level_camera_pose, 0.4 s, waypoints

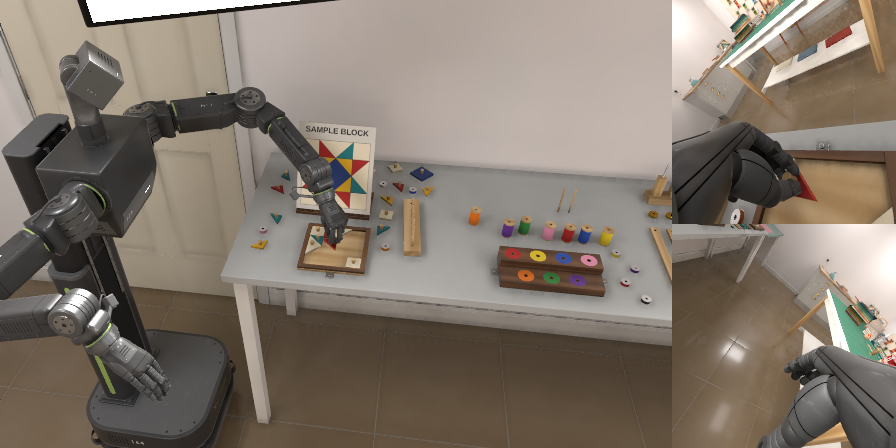R -389 981 677, 0 100 0, 93 0 -35, 81, tips 13 -10 103, 18 89 104, 3 90 105, -11 90 102, -24 88 86. L -24 1119 1247, -1 100 0, -56 -1 83, 4, tips 13 -31 105, 21 -46 106, 5 -49 106, -8 -35 50, -18 -34 45. Base. Camera 1200, -1 65 76, 100 1 0
R403745419500600500593500465081t500500500i500500500m500500500r500500500l500500500 L494780562499600500444499583004t500500500i500500500m500500500r500500500l500500500 B500500500

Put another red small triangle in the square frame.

R403745420 L501785557500600500443500582000t501491498i499504499m500504499r500501501
